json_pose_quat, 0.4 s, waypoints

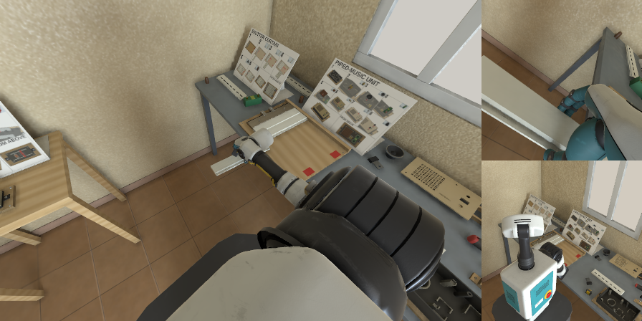R 451 -424 813, -2 2 -100, 99 -15 -2, 54, tips 15 13 124, 23 82 125, 7 82 126, -10 43 56, -22 42 51. Base. Head -42 54. Camera 45 -54 1542, 44 -39 -81, -67 -74 0
{"arm": {"position": [0.451, -0.424, 0.813], "rotation": [0.015, -0.758, -0.652, 0.001], "gripper": 0.054, "thumb": [0.015, 0.013, 0.124], "index": [0.023, 0.082, 0.125], "middle": [0.007, 0.082, 0.126], "ring": [-0.010, 0.043, 0.056], "little": [-0.022, 0.042, 0.051]}, "base": [0.000, 0.000, 0.000], "head": [-0.732, 0.944]}

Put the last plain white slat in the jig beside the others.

{"arm": {"position": [0.449, -0.429, 0.809], "rotation": [0.014, -0.758, -0.652, 0.002], "gripper": 0.039, "thumb": [0.016, 0.029, 0.122], "index": [0.023, 0.073, 0.124], "middle": [0.006, 0.073, 0.124], "little": [-0.021, 0.040, 0.052]}}
